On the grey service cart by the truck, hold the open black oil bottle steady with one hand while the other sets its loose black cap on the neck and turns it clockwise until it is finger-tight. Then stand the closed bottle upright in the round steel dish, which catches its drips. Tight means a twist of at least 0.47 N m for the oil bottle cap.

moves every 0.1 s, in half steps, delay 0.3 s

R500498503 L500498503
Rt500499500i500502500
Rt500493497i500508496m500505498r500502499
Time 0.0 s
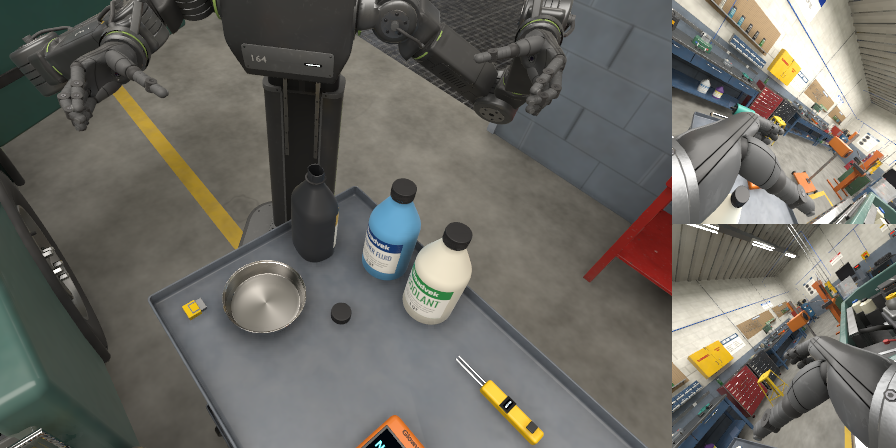C550 R439578358564510424425487435081t513490603i518589604m503590605r489590602l476588586e369614434 L561571376415512448448504586081t513510603i518411604m503411605r489410602l476412586e600631458

Rt499487493i500514492m500512493r500508496l500504497
Rt500483488i500519487m500517488r500515490l499509493
R497500503t499486489r500516489l498515486
Rt499491492i500510491m500510492l498513488
Rt501496496r500508494
Ri500502498
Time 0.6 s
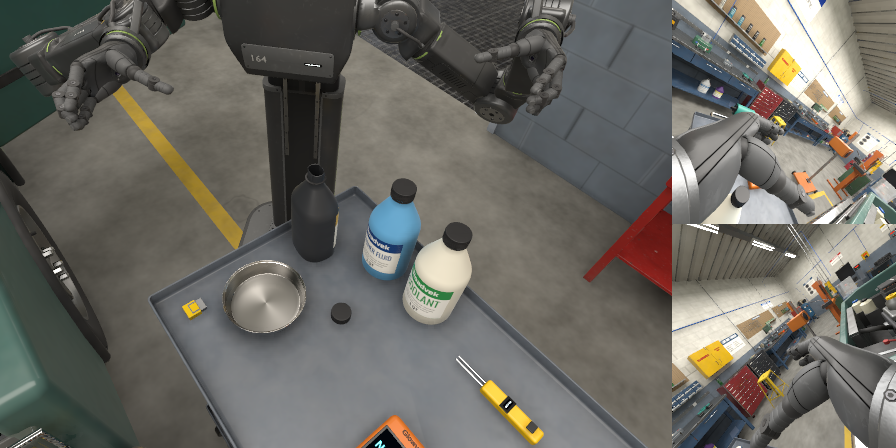C550 R439578358564510424425487435081t512478597i518601599m503600599r489597598l477590584e369614434 L561571376415512448448503586081t513510603i518411604m503411605r489410602l476412586e600631457

R500498503l499503496
Le496506493
Rl499503496 Le489514480
Le482522468
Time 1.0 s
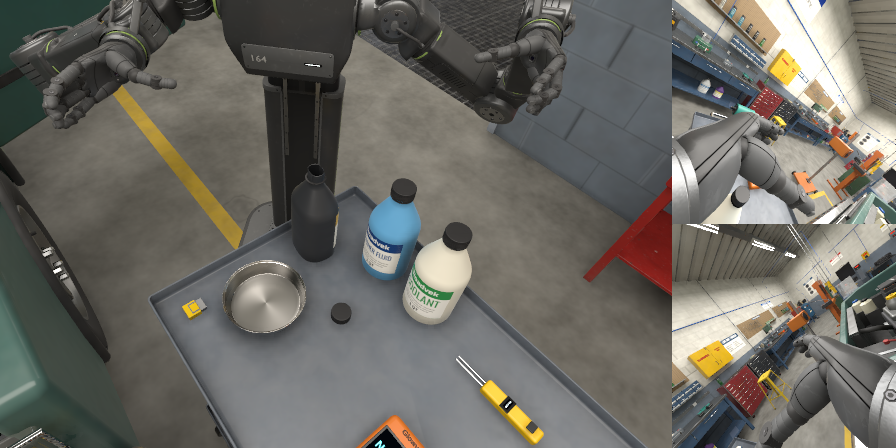C550 R438578358564510424425487435081t513469589i518610590m503610591r489610589l475601575e369614434 L561571376415512448448503585081t513510603i518411604m503411605r489410602l476412586e600631457

R503510503501500502500t499504504i500494505m500495504r500494504l501498502 L490506498503498497500e484516471
R508532506504498502500l501498502 L480518491509496492500e496502483
R516560513507496505500t500504504i500494505m500495504r500495504 L465536480517492486500e511482494
R522588518511492507500t500503502r500497502 L452552470525490480500e522462492
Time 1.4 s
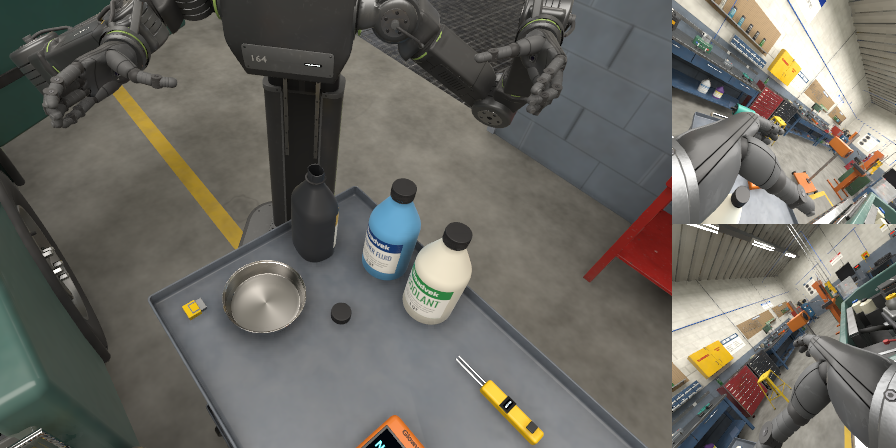C550 R439578358564510424425487435081t513469589i518610590m503610591r489611588l475602573e369614434 L561571376415512448448503585081t513510603i518411604m503411605r489410602l476412586e598633455

R529606520513492510500t500502502m500498502 L443562462529486476500e528446487
R529616520516490510500t500501501i500499500m501500500r500499501 L437568458532484473500e536424481
R533612522516490510500t500503502i500496502m500498501 L437568458532484473500
R534604526516490510500t500501500i500500499m500499500 L440564461531486475500
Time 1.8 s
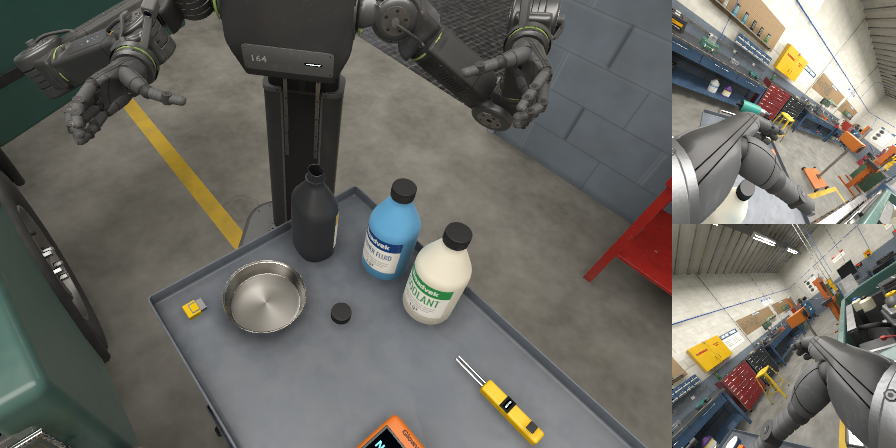C550 R441585359565513425426488434081t513473593i518604595m503605595r489605592l476599577e369617436 L557575373418519447446501584081t513510603i518411604m503411605r489410602l476412586e599631452

R536594528515492511500i500501499 L445560465528486477500e537356475
R536580528513494510500i500502499m500501500 L460554471525486480500e514392460
R533566527512494508500m500501500 L468548474522488482500e488460438
R533558527511494507500 L470542476519490485500e473496426
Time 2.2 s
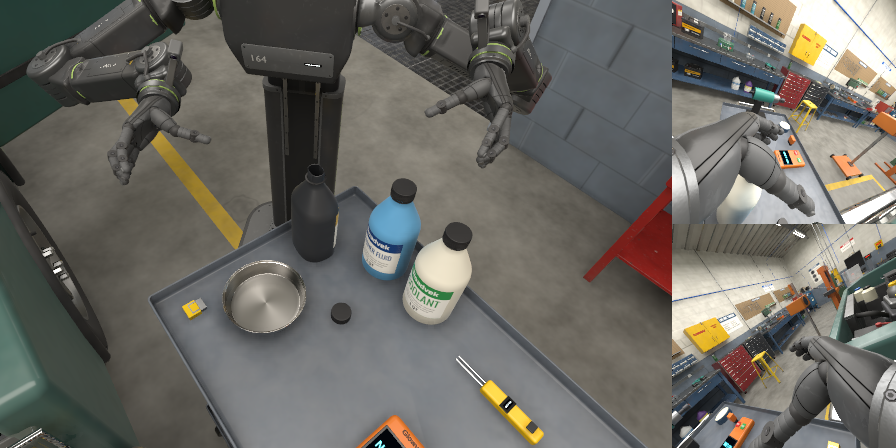C550 R447607363568525431431490428081t513476595i518601596m503603596r489604593l476599577e370624440 L545589365428544446438494578081t513510603i518411604m503410605r489410602l476412586e605616449

R534554529509494505500 L461540475519492485500e477484428
R535550530509494505500 L458540475517492483500e482446437
R535546533508494506500 L458542475519492485500e480424441
R538546536509494508500 L461544475519490485500
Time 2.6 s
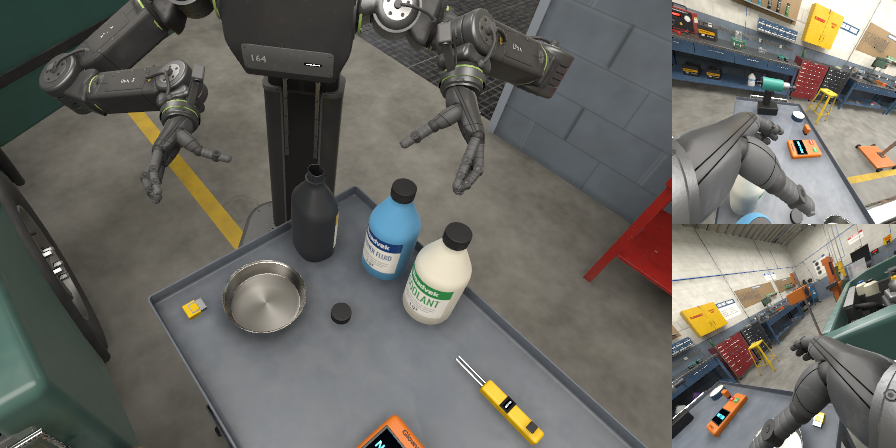C550 R453620368569533435434492425081t513476595i518603595m503604596r489604593l476599577e372630441 L539599360437558448431490572081t513510603i518411604m503410605r489410602l476412586e605604440

R547550544512492508500e528528490 L456556472522490482500e461400434
R559556553515492509500e540538485 L451568465526488478500e441390422
R568554561515490509500e565572506 L454572463528486474500e424390417
R571546564513490510500e608626562 L458570465528484474500e414408418
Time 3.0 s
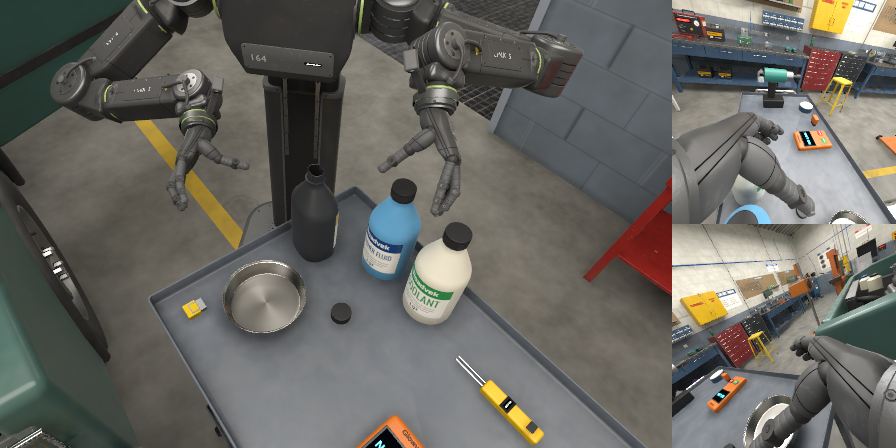C550 R459628373569539440437493423081t513476595i518603595m503604596r489604593l476599577e376634441 L532606355446569452427489568081t513510603i518411604m503410605r489410602l476412586e601594429

R568542563513492510500e639648609 L460570471528484474500e405428423
R561538561512494508500e647630625 L460574473528484474500e395444423
R556534555511496507500e630590614 L460578473530484473500e387458425
R545528546508496506500e598554585 L463582474532484473500e380472430
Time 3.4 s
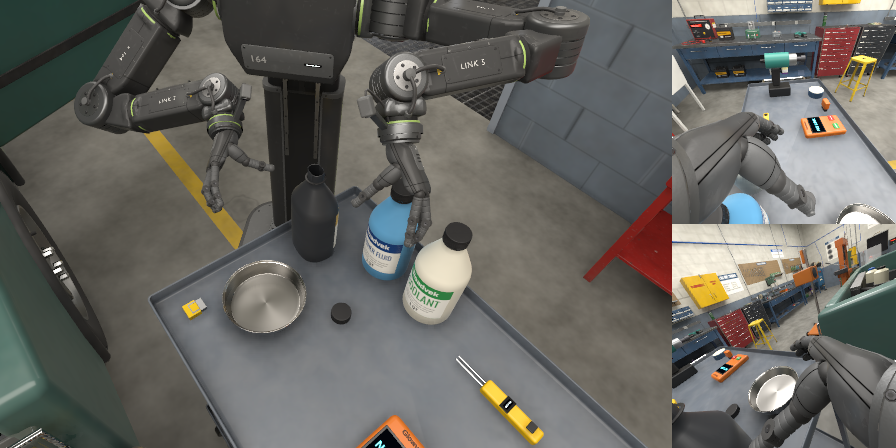C550 R471638382570548447441496419081t513476595i518603595m503604596r489604593l476599577e386646443 L524619348458582461421489560081t513510603i518411604m503410605r489410602l476412586e590577416

R534520532505498503500e567530556 L465582477534484472500e375482437
R518510519e535514530 L471584480534484472500e373492446
L477580485532486473500e377502454
R501500504500500500500 L484570490528486477500e387510463
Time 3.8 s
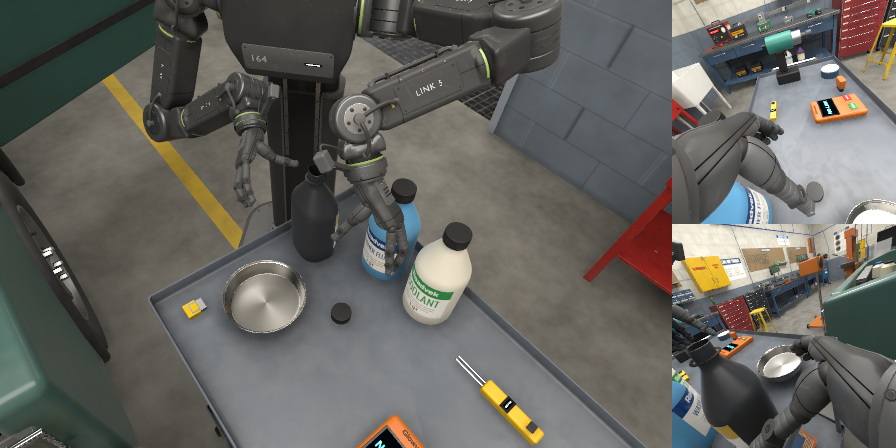C550 R480644391570554452444499417081t513476595i518603595m503604596r489604593l476599576e409665462 L519631344473592471415491552081t513510603i518411604m503410605r489410602l476412586e572569403

L488558495523488481500e407518473
L493546498517492483500e428520482
L496534498511494488500e449518488
L498520501
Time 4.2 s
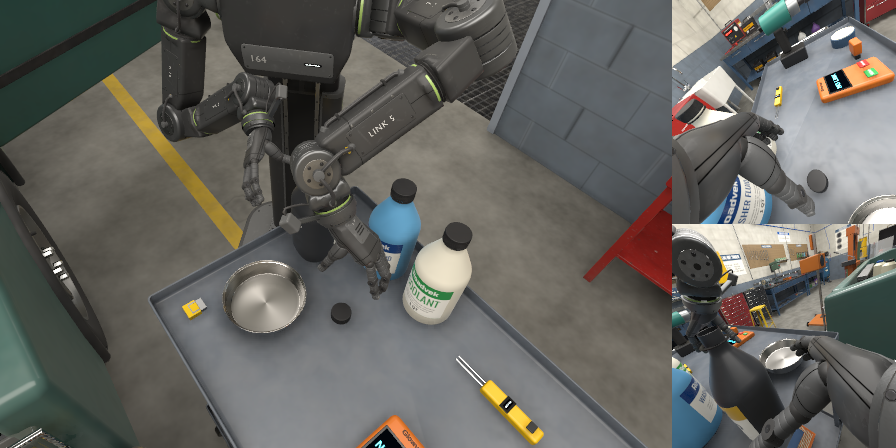C550 R483646394569555454445500417081t513476595i518603595m503604596r489604593l476599576e413666466 L514647341492599491409496541081t513510603i518411604m503410605r489410602l476412586e551568395

L500508503503498497500
hold
hold
R500498503
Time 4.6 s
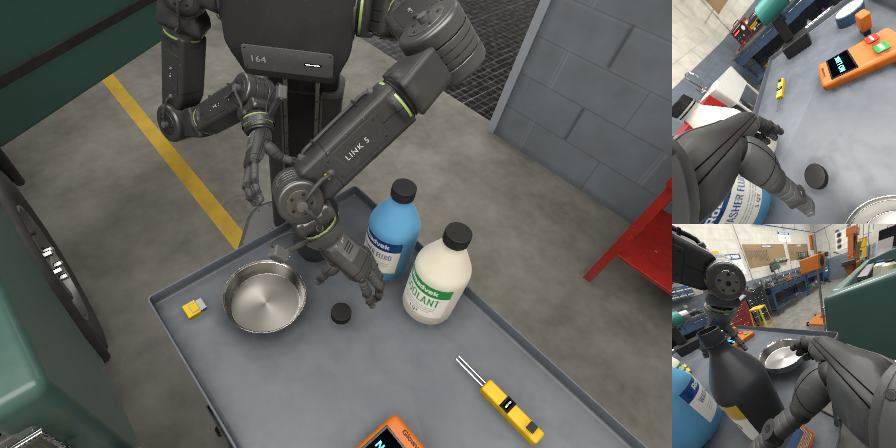C550 R483646394569556454445500417081t513476595i518603595m503604596r489604593l476599576e413666466 L514654341500600499407500537081t513510603i518411604m503410605r489410602l476412586e541571392

hold
hold
hold
R501498504 L500496503
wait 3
R509496495e520504499 L501510504t500499500i500501500m500501500r500501500l500501500
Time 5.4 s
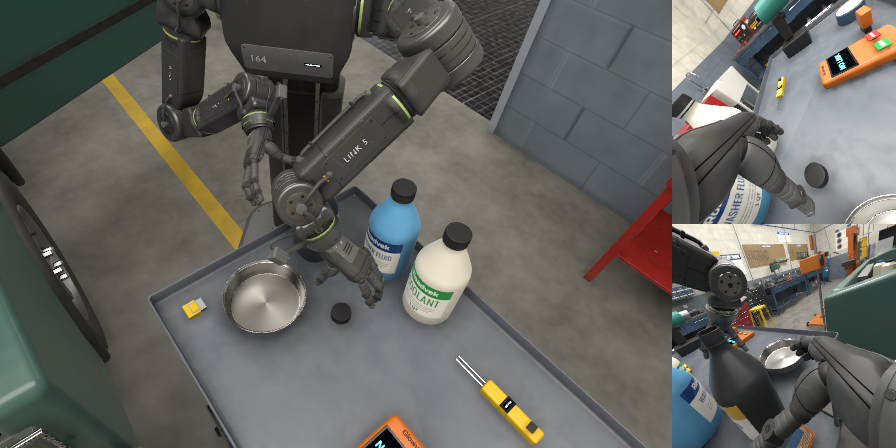C550 R483646394569556454445500417081t513476595i518603595m503604596r489604593l476599576e413666466 L514655341500600500407500537081t513510603i518411604m503410605r489410602l476412586e540571392

R521494488e539508497 L501524504t500494501i500506501m500507500r500507500l500505503
R536494478e559508490 L499540506t500489501i500512501m500512500r500512500l500508504
R547494472501498502500e566506482 L499550506t500492501i500512501m500512500r500512500
R553494470e564500474 L499558506t500494500i500505500m500505500r500505500l501507503
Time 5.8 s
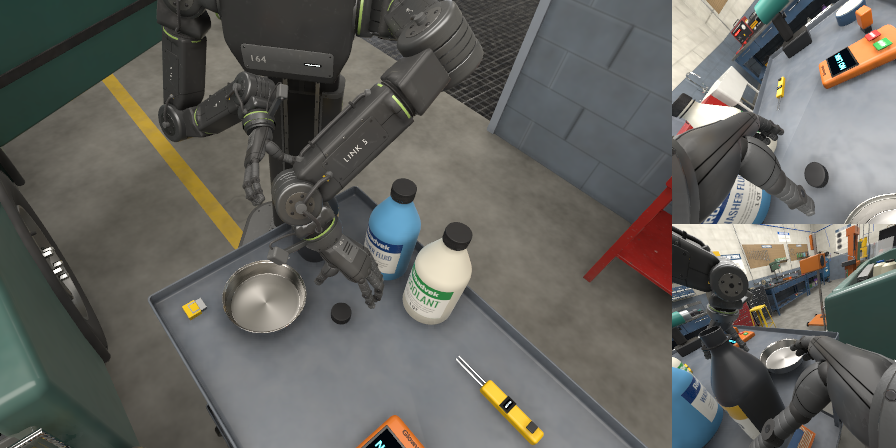C550 R484645394569556454445500417081t513476595i518603595m503604596r489604593l476599576e414666466 L514655341500600500407500537081t513510603i518412605m503411605r489411602l477413586e540571392

R553496470e557496469 L499558506t500495500i500503500m500504500r500504500l500502501
R548498471e547496469 L498552504t500499500i500499500m500501500l500503501
R542500476e538496474 L498544504t500488500i500506500m500504500
R533502480e528496480 L500532503t500498500i500501500m500501500l500501500
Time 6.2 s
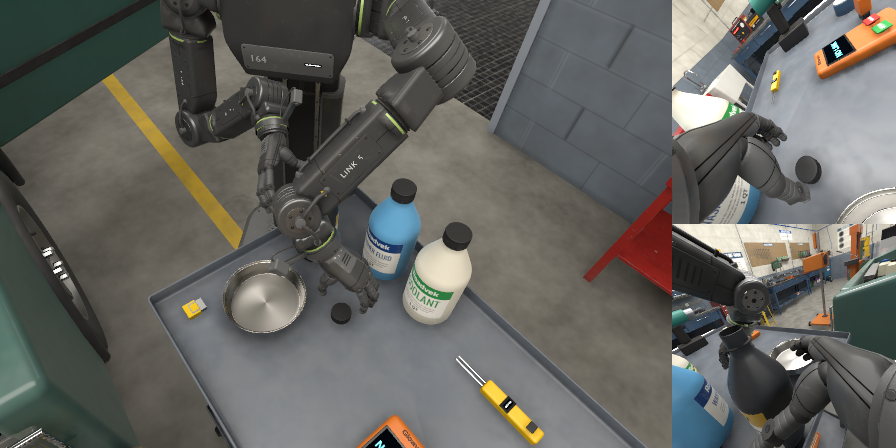C550 R492644389569556455445500416081t513476595i518603595m503604596r489604593l476599576e424668464 L514664342500600500407500537064t513500605i518424606m503423605r490423602l477421590e539576391

R524502485 L500526503t500490500i500504500m500503500
L500520503t500504500i500498500m500499500l500501501
L500516503l501502501
R501498502 Lm500499500l500501501
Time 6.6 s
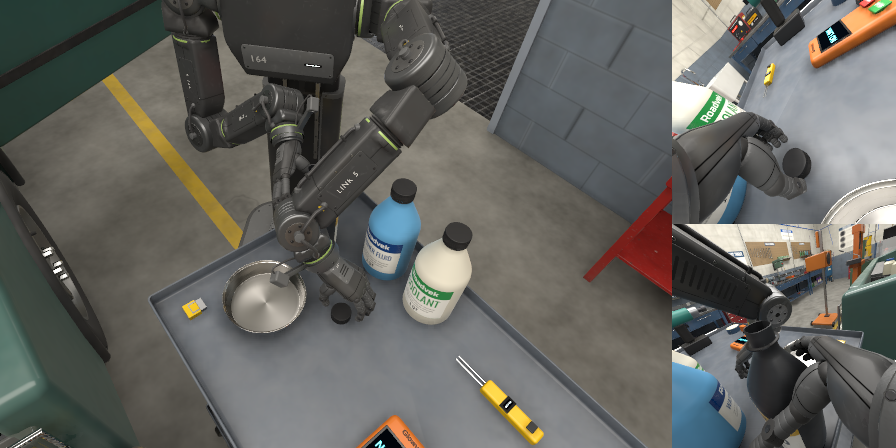C550 R499645384569556455445500416081t513476595i518603595m503604596r489604593l476599576e431667459 L514672342500600500407500537054t513493605i518427606m503426605r490425602l477424591e537582390

Ll500499500
hold
hold
Rt500502502i500495504m500495504r500495504l500495504 Lt500496500i500504500m500505500r500505500l500505500
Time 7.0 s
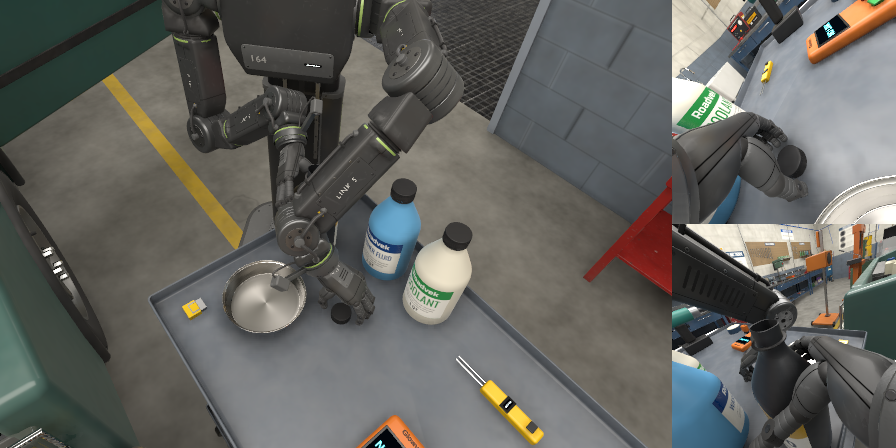C550 R500645384569556455445500416081t513476595i518603595m503604596r489604593l476599576e433667458 L514674342500600500407500537058t513496605i518425606m503425605r490425602l477425592e537584390

Ll500505501
Rt500502502i500494504m500494504r500494504l500495504 Li500504500m500505500r500505500l500505500
Rt500502501i500492504m500494503r500494504l500494504 Lt500496500i500504500m500505500r500505500l500505500
Rt500502501i500493504m500494503r500494503l500492505 Li500504500m500505500r500505500
Rt500503502i500494503m500495503r500494503 Lt500496500i500504500m500505500r500505500l500505500
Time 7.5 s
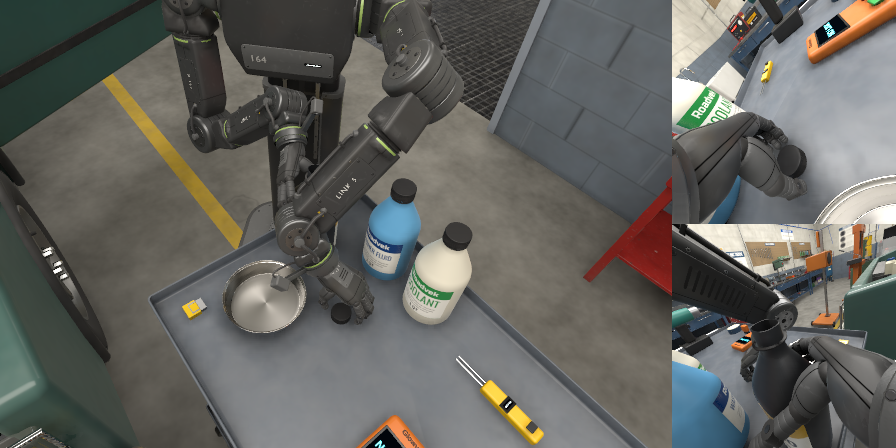C550 R500645384569556455445500416081t513477596i518599599m503600600r490600597l477593582e433667458 L514674342500600500407500537052t513493605i518429606m503429605r490429602l477428592e537584390

Rt500504503i500495503m500495503r500494503l500495503 Lt500496500i500505500m500505500r500505500l500505500
Rt500504502i500499500m500495502r500495502l500495502 Lt500496500i500505500m500505500r500505500l500505500
Rt500505503m500498501r500495501l500495502 Lt500496500i500506500m500505500r500505500l500505500
Rt500507503i500501499m500500499r500495500 Lt500496500i500506500m500505500r500505500l500505500
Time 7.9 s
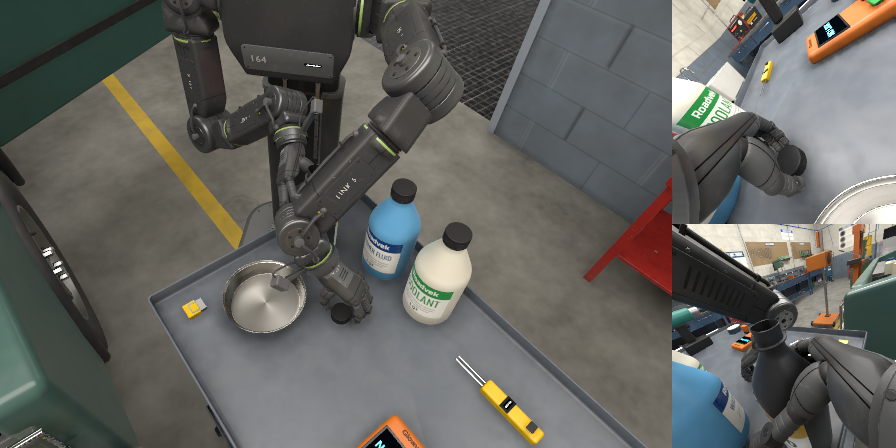C550 R500645383569556455445500416081t513481599i518593602m504594603r490593601l477583588e433667458 L514674342500600500407500537043t513489605i518433606m504435605r490435602l477434592e537584390

Rt500506503r500495500l500497501 Lt500495500i500506500m500505500r500505500l500505500
Rt500507503m500501500r500499500 Lt500500499i500501500m500503500r500505500l500505500
Rm500501500r500501500 Lt501483496i500509497m500504498r500504500
Rt500504501 Lt503467489i499517495m500507497
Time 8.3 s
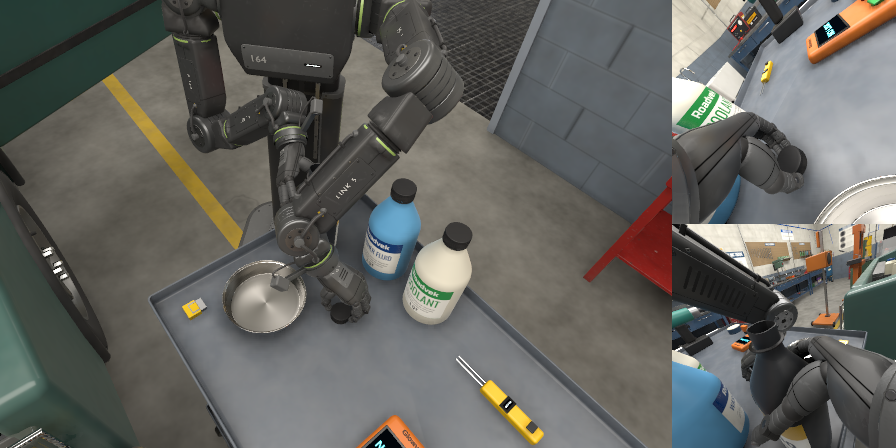C550 R500645383569556455445500416081t513487602i518592602m504592604r490587602l477579590e433667458 L514674342500600500407500537034t513486605i518439606m504441606r490441602l477440592e537584390

Rt500507502i500497501m500498500l499509496 Lt505456480i499523491m500511495
Rt500524503i499488503m500492501r500498501 Lt505459482
Rt501542499i499479504m500488501r500496501 Lt504460482i500526491m501514495r500502500l500502500
Rt501544497i499477504m500486501r500493502l500501500 Li500527490m501515495
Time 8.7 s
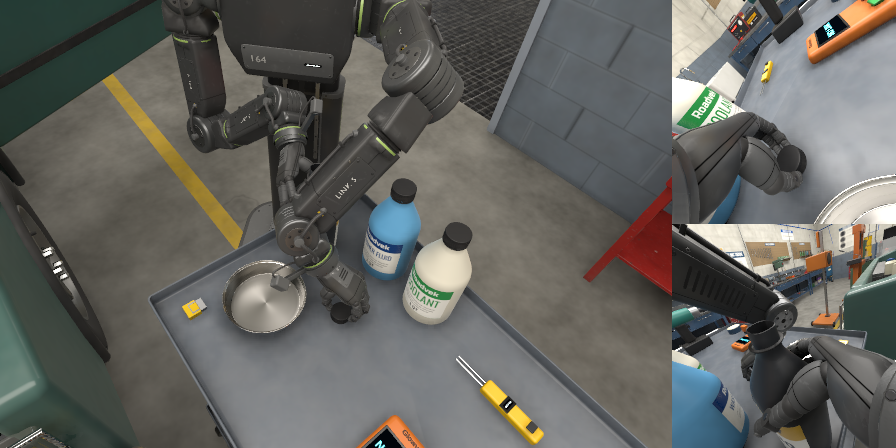C550 R500645384569556455445500416081t513492604i518593602m504592604r490588602l477578590e433667458 L514674342500600500407500537030t513483604i517440605m503441605r490445602l477444592e537584390

Rt501542496i499473505m500482502r501490502l501500500 L498486501500504500500l500501500
Ri499472505m501481502l500498501 L498464501500508500500
Rl500497501 L498432504500516500500
Rt499539496l500498501 L498402510500524500500e530422517
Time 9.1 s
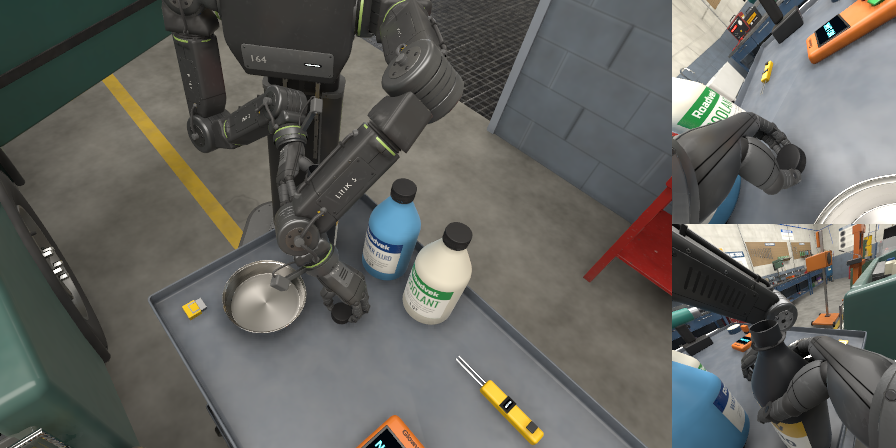C550 R500645384569556455445500416077t514502606i518591603m503592604r489589602l476586587e433667458 L514674342500600500407500537029t512482604i518439606m503441605r490447602l477446592e537584390

Rl500503498 L495382519500528500500e536408525
L490374529500530500500e539404532
L486374540500532500500e537404539
Rt498539496l500503499 L483378548500532500500e525396549
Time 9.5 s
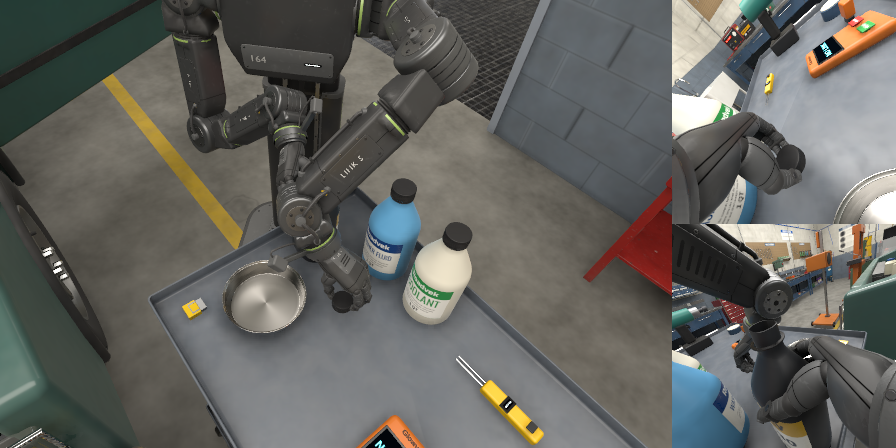C550 R500645384569556455445500416077t514502606i518591603m503591604r489588602l477583588e433667458 L513665342500600500410500544029t513482604i515439605m502441605r490447602l477446592e540576391

L480382558502532499500e520400556
L478386565503530500500e518406560
L476390572503528500500e512406568
Rt498539496l500499501 L473396577503528500500e512414571
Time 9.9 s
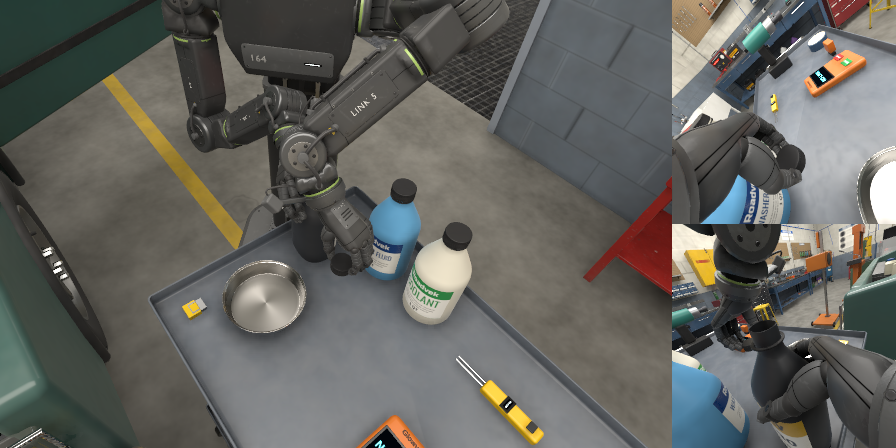C550 R500645384569556455445500416077t514502606i518591603m503591604r489588602l477588585e433666458 L511641349500600499421501562029t513482604i515439605m502441605r490447602l477446592e546559397

L469408588502530499500e515428568
L465424599502534499500e520444562
Rt498539496m501481502l500498501 L465450602502534499500e518458550
L466478598503530500500t503461482i502527490m502515494e506470536
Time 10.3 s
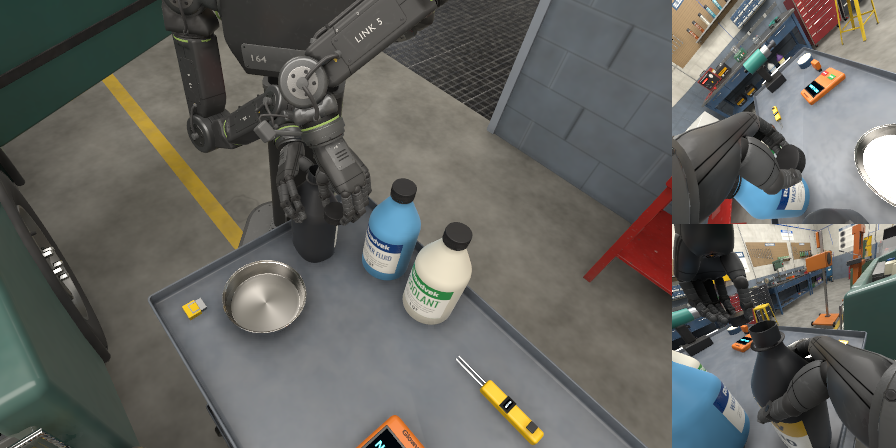C550 R500645384569556455445500416077t514502606i518591603m503591604r489588602l477588586e433666458 L507623361500600499433500575029t513482604i515439605m502441605r490447602l477446592e549543409

Rl500497501 L471502581503522500500
Rl500498501 L477520557503516500500
Rl499501500 L487522534i496525491
hold
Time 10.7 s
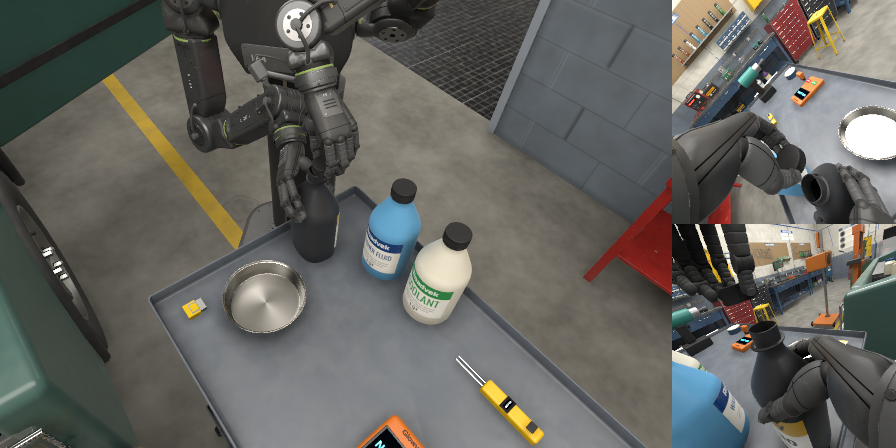C550 R500645384569556455445500416077t513502606i518591603m504591605r489588602l477585587e433666458 L502615376500600499447501585029t513482604i517439605m503441605r490447602l477446592e552534418

L498506507t510461482m500517493
Rr501490502l500499501
Lt512461482
hold
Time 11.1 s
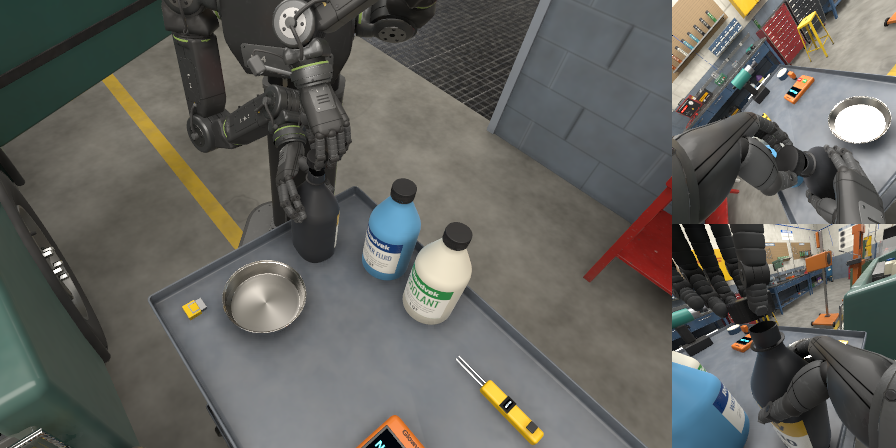C550 R500645384569556455445500416076t513502606i518590603m504591605r489588602l476584588e433666458 L499618384500600500453500588029t507481604i521441605m504440606r490447602l477446592e550533419

Rl500502499
L500502497
L499504493i497526490m499515494
L499506493
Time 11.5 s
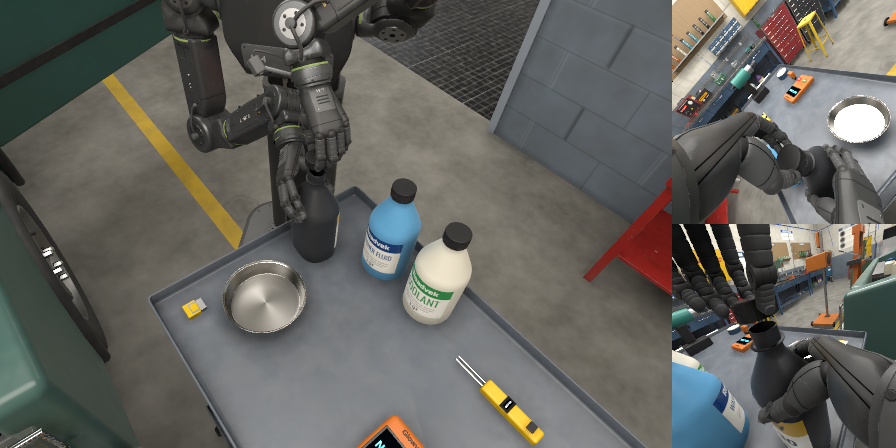C550 R500645384569556455445500416076t513502606i518590603m504591605r490588602l477581589e433666458 L499618384500600500453500588029t512482604i520440606m505441605r490447602l477446592e550533418

Rt498538496l500499500 L499510496
L500512500
L500514500m501513495
Rt498539496r501489502l499503499 L501512502
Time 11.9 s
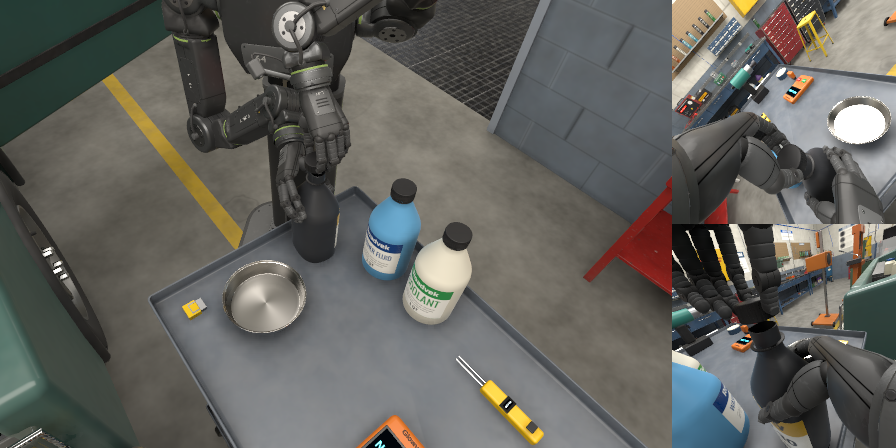C550 R500645384569556455445500416076t513502606i518590604m504591605r490588602l477584588e433666458 L499619382500600500453500588029t515482604i517440606m502442605r490447602l477446592e550534418

L501512502
L500514503t502459481
L500516503
L500516503
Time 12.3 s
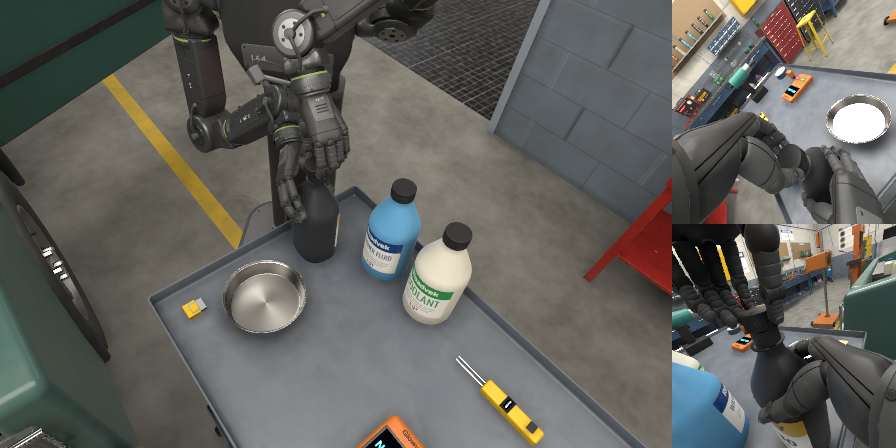C550 R500645384569556455445500416076t513502606i518590604m504591605r490588602l477581589e433666458 L499621382500600500453500588029t516482604i517440606m502443605r490447602l477446592e549535416

R500500500 L500500500500500500500t501459481m502512496
hold
L501500502
hold
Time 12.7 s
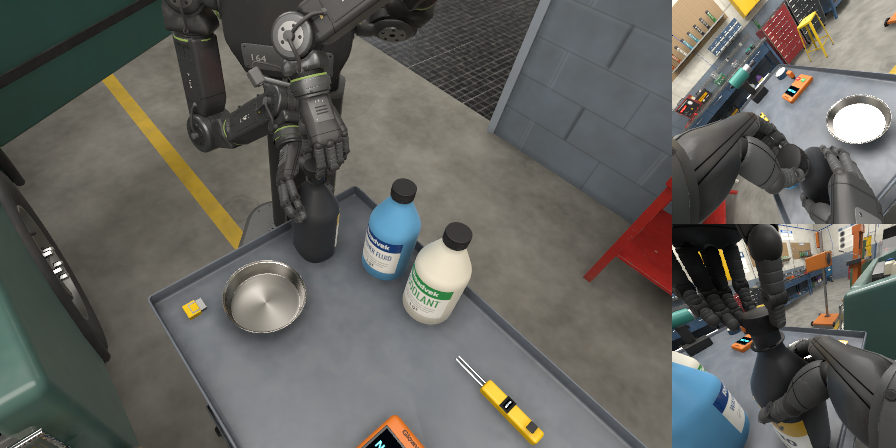C550 R500645384569556455445500416076t513502606i518590604m504591605r490588602l477584588e433666458 L498622382500600499453501588029t516483604i517440605m502443604r490447602l477446592e548535416

Lt501459481
hold
hold
Rt499538496r501490502l500499500 L501500502503500500500
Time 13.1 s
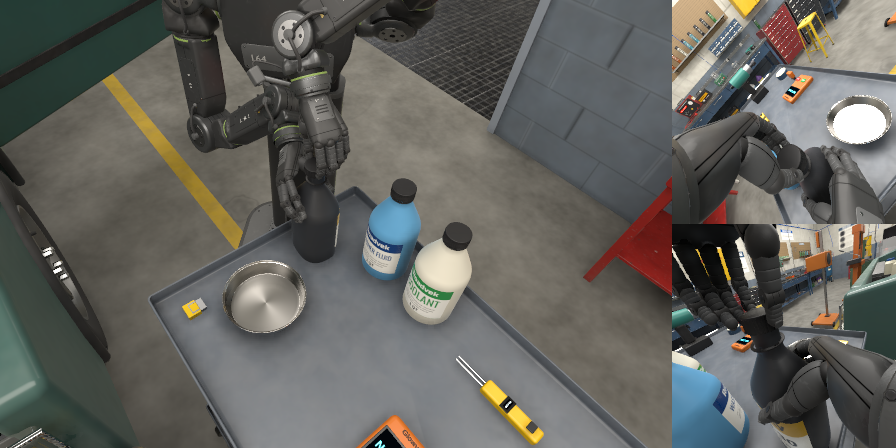C550 R500644384569556455445500416076t513502606i518590604m504591605r490588603l477584588e433666458 L499622382500600499453501588029t515483604i517440605m503442605r490447602l477446592e548535416

L504498502
Rl500501499 L505496503
hold
Lt507460482m501515494
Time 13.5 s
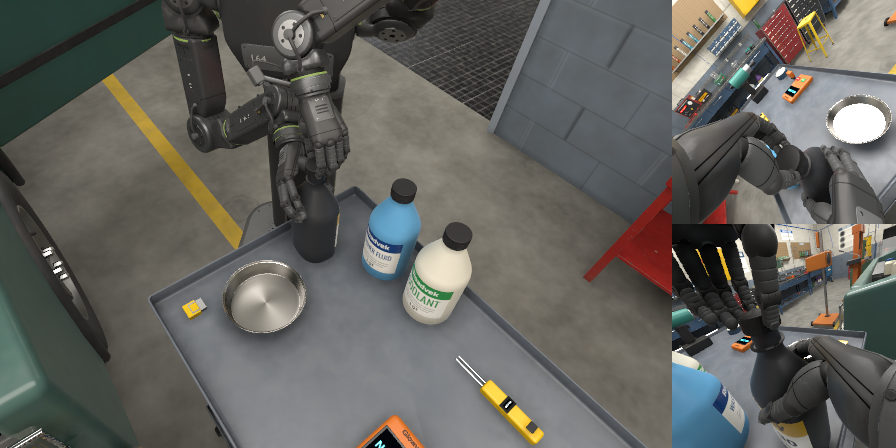C550 R500644384569556455445500416076t513502606i518590604m504591605r490588603l477583588e433666458 L499622382500600500453500588029t511482604i517440605m503441605r490447602l477446592e549535416

hold
hold
hold
L498500501501500502500
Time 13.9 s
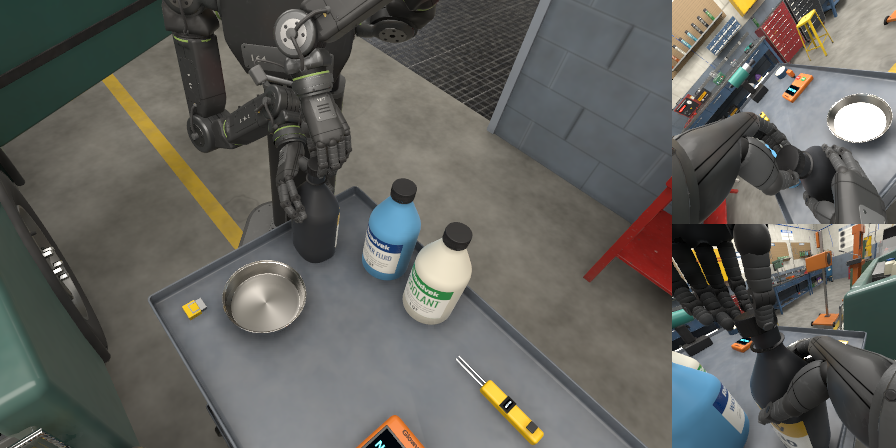C550 R500644383569556455445500416076t513502606i518590604m504590605r490587603l477582589e433666458 L499621382500600501453499588029t509482604i518440605m503441606r490447602l477446592e550535416

L497500500t508460482m501516494
L497502500
L498506501
Rt500538497i498474504 L500508503
L500510503
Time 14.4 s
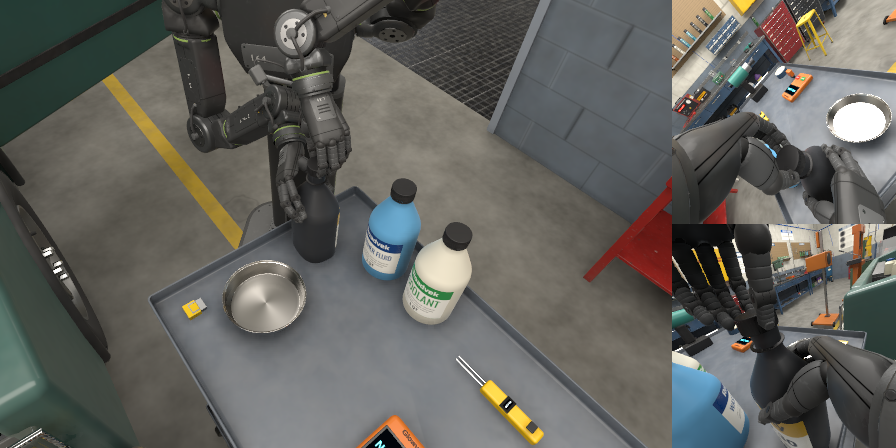C550 R500644383569556455445500416076t513502606i518590604m504590605r490587603l477582589e433666458 L499621382499600501453499588029t510482604i518440605m503441606r490447602l477446592e550535416

L500512503
L500512503t508460481
hold
hold
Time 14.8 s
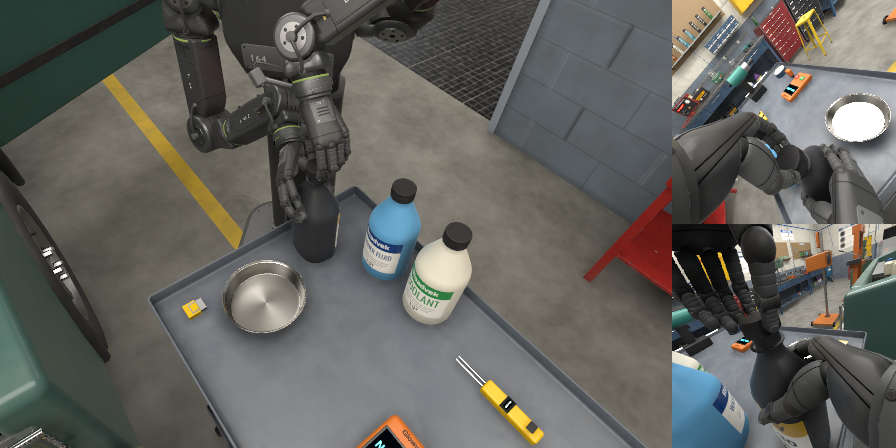C550 R500644383569556455445500416076t513501606i518590604m504590605r490587603l477582589e433666458 L499623382499600501453499588029t511482604i518440605m504441606r490447602l477446592e549536415

hold
hold
L498500501503526500500
L498500501501566502500
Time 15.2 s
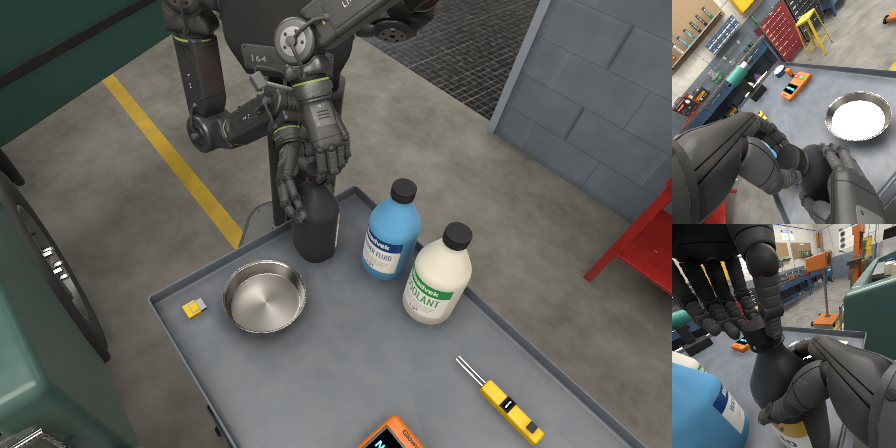C550 R500644384569556455445500416076t513501606i518589604m504590605r490587603l477582589e433666458 L499624382499600501453499588029t513482604i518440605m504441605r490447602l477446592e549536415

L498500501501600502500
L500500503500616503500
L500500503500622503500
L498500504500624503500
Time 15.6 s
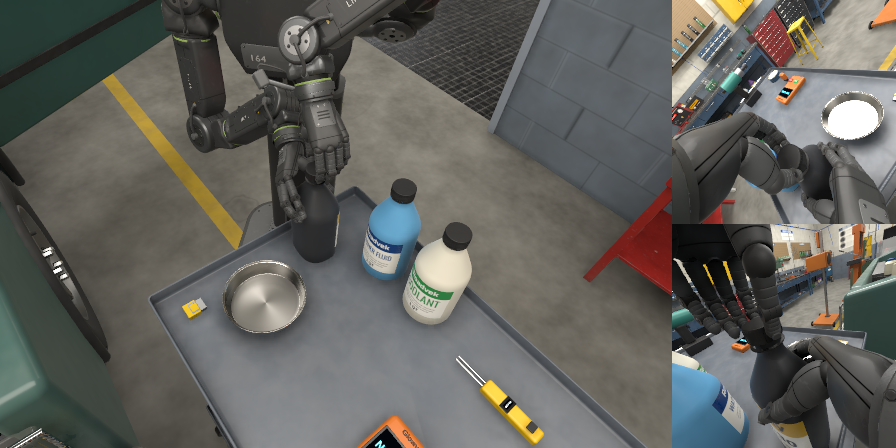C550 R500644383569556455445500416076t513501606i518589604m504590605r490587603l477583588e433666458 L499624382500600502466498594029t515482604i517440605m504442605r490447602l477446592e553537415

Rt501538497i499475504 L498500504500624503500t503459481m500513494
L498500504500624503500
L498502501500622503500
L498502501501622504500
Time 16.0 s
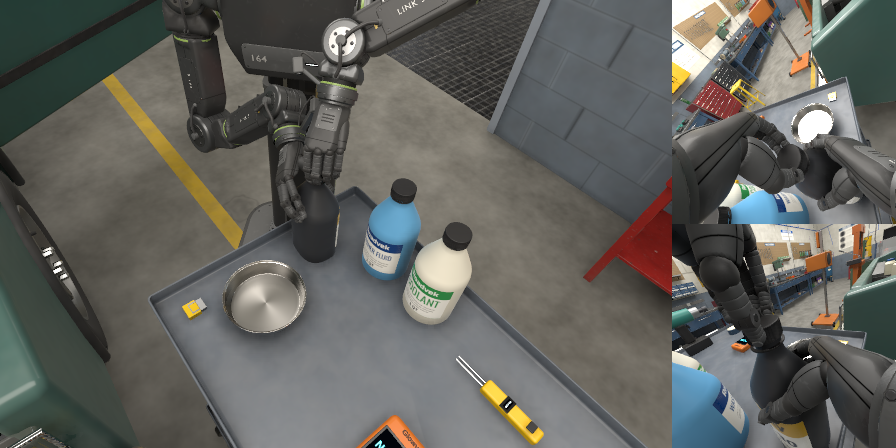C550 R500644384569556455445500416076t513501606i518589604m504590605r490587603l477583588e433666458 L499624382500600502535498594029t515482604i517440605m503442605r490447602l477446592e573545419

L498502501501622504500t502460481
L500502503501624504500
L500504503503626503500
L497504503503626503500
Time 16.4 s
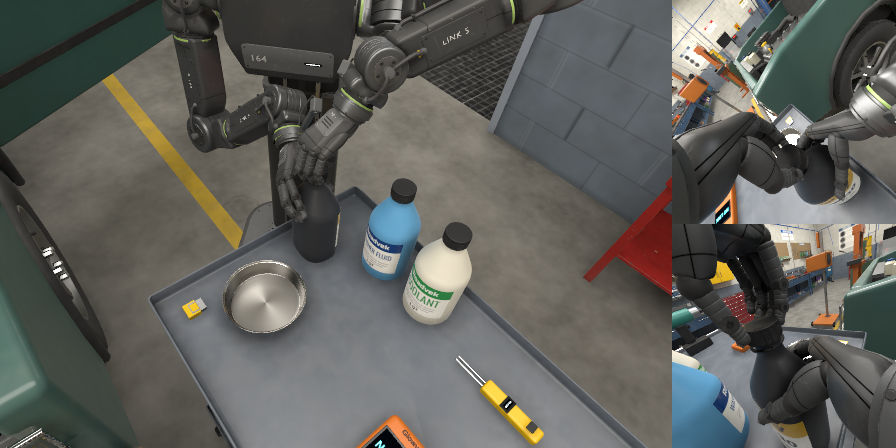C550 R500644384569556455445500416076t513501606i518589604m504590606r490587603l477583588e433666458 L499624382501600501584498554029t515482604i517440605m502442604r490447602l477446592e584556420

L497502503503600503500
L497502503503560503500
hold
hold
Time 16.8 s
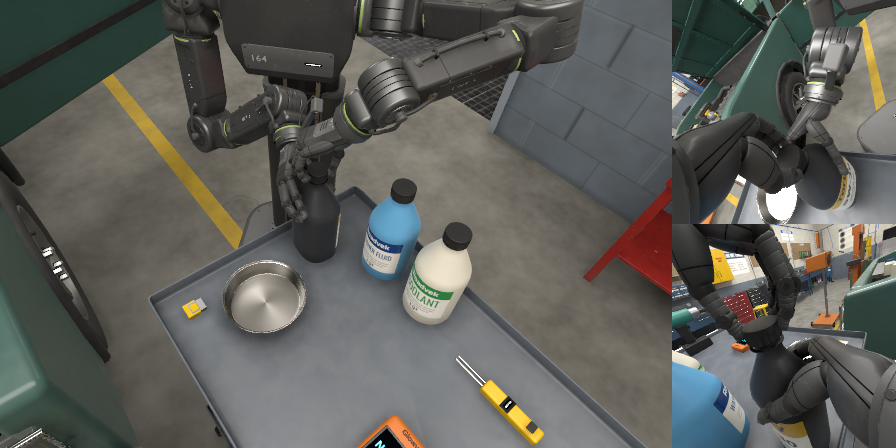C550 R500644384569556455445500416076t513501606i518589604m504590606r490587603l477583588e433666458 L499624382501600500599499485029t515482604i517439605m502442604r490447602l477446592e584571411

L498502504t501460482
hold
L498500501500500500500
hold
